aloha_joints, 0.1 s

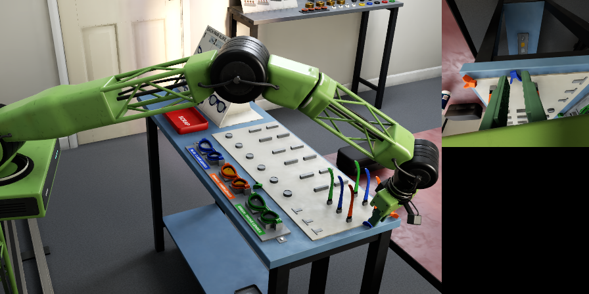R joints 18 67 55 17 73 37, 1044 -253 883, -13 34 -93, -89 -46 -4, 21. Torso joints 699. Base. Camera 471 -1256 1705, 14 86 -49, 99 -15 1
[0.319, 1.165, 0.956, 0.299, 1.274, 0.643, 0.20, 0.699, 0.000, 0.000, 0.000]

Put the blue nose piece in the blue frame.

[0.317, 1.166, 0.964, 0.300, 1.263, 0.641, 0.20, 0.699, 0.000, 0.000, 0.000]
